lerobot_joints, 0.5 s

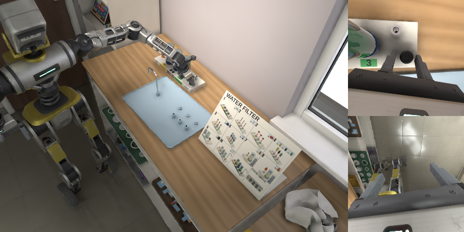R joints -12 112 33 132 -61 90 -129, 288 -283 298, 0 0 -100, 0 -100 0, 110. L joints 44 84 -66 73 -112 55 66, 380 677 60, 17 39 -90, 92 -39 0, 44. Torso joints 452. Base. Camera 1129 -305 1111, -45 50 -74, 74 67 0
{"right_j1.pos": -12.1, "right_j2.pos": 111.7, "right_j3.pos": 32.9, "right_j4.pos": 132.2, "right_j5.pos": -61.2, "right_j6.pos": 89.6, "right_j7.pos": -129.3, "right_grip.pos": 100, "left_j1.pos": 43.9, "left_j2.pos": 84.3, "left_j3.pos": -65.8, "left_j4.pos": 72.9, "left_j5.pos": -112.3, "left_j6.pos": 55.1, "left_j7.pos": 66.0, "left_grip.pos": 40, "t1.pos": 451.5, "forward.pos": 0.0, "left.pos": 0.0, "turn_left.pos": 0.0}

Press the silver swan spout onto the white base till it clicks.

{"right_j1.pos": -12.1, "right_j2.pos": 111.7, "right_j3.pos": 32.9, "right_j4.pos": 132.2, "right_j5.pos": -61.2, "right_j6.pos": 89.6, "right_j7.pos": -129.3, "right_grip.pos": 100, "left_j1.pos": 47.0, "left_j2.pos": 88.0, "left_j3.pos": -62.4, "left_j4.pos": 76.3, "left_j5.pos": -107.8, "left_j6.pos": 62.5, "left_j7.pos": 62.8, "left_grip.pos": 40, "t1.pos": 451.5, "forward.pos": 0.1, "left.pos": 0.0, "turn_left.pos": 0.0}
